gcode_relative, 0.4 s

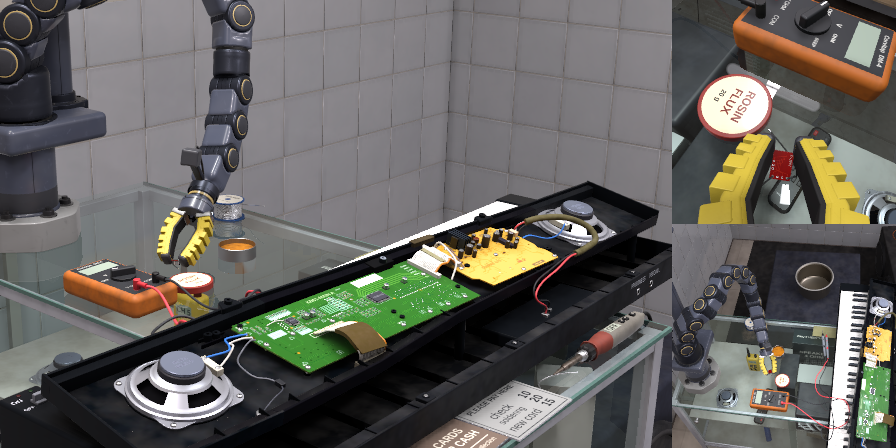R 284 50 27, 29 -75 -59, -93 -36 1, 13. Camera 1389 -969 557, -60 74 -31, 78 63 2

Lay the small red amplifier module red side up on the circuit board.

G91 G1 X19.1 Y-4.2 Z39.8 A0.0 B0.0 C0.8 S10.7
